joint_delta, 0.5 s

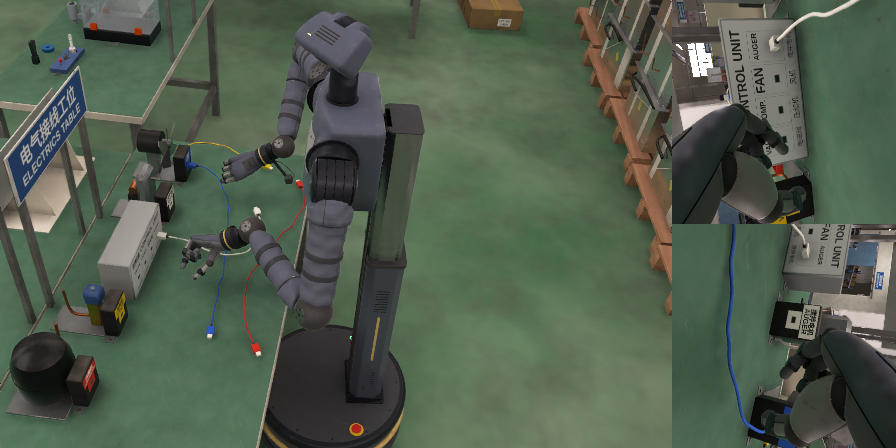R joints 46 76 -115 126 -45 -59 58, 370 -334 89, 57 -50 -65, 66 75 1, 24, tips 16 20 125, 15 74 126, 6 44 74, -10 40 66, -22 39 59. L joints 3 23 -54 115 -35 -67 2, 437 97 89, 54 52 -66, -69 72 0, 24, tips 15 -20 124, 15 -74 126, 6 -44 74, -10 -40 66, -21 -39 59. Torso joints 813. Base. Camera 158 1471 1481, -6 -75 -66, -100 2 7

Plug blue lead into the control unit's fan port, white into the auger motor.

R396348525538571187484500t500500500i500500500m499500500r500500500l501500499 L421470559502384377596499t500500500i500500500m500500500r500500499l500500500 B500500500
